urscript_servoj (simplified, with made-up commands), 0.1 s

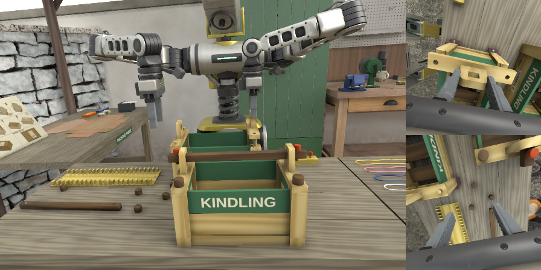R joints 109 46 -105 100 -78 87 140, 452 -208 257, 0 0 -100, 100 4 0, 69. L joints 112 32 -104 131 -77 77 5, 289 83 232, 0 1 -100, 100 -1 0, 47. Torso joints 457. Base. Camera 1173 2 433, -95 -10 -30, -9 99 -7
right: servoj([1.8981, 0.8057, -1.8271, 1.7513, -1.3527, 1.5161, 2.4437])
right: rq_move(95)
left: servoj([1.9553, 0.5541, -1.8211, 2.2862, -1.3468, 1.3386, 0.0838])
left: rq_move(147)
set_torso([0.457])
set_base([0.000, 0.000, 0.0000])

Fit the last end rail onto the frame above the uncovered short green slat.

left: servoj([1.9442, 0.5616, -1.8338, 2.2982, -1.3687, 1.3303, 0.0892])
left: rq_move(167)
set_base([0.000, 0.000, -0.0003])
